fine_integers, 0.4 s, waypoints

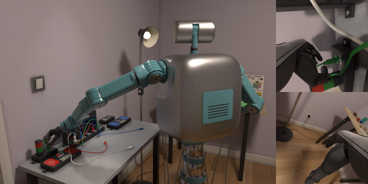R 367 -360 -12, 0 0 -100, 100 0 0, 96, tips 15 -12 123, 21 106 124, 4 106 125. L 381 767 65, -30 71 -64, -92 -39 0, 9, tips 17 -30 107, 18 -64 108, 6 -43 74. Base. Camera -921 712 657, 90 -37 -23, -38 -92 -1
36684,-35953,-1189,22203,22221,-6,9600,1505,-1201,12308,2121,10562,12425,405,10632,12533,38091,76660,6525,-20738,13680,9672,914,1721,-2971,10654,1755,-6445,10765,647,-4324,7368,0,0,0

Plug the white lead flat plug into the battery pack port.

36678,-35958,-1204,22205,22222,-13,9600,1500,-1198,12308,2123,10560,12426,403,10630,12534,39772,65214,17173,-20739,13682,9673,879,1721,-3001,10651,1762,-6490,10776,646,-4323,7315,-14,9,2
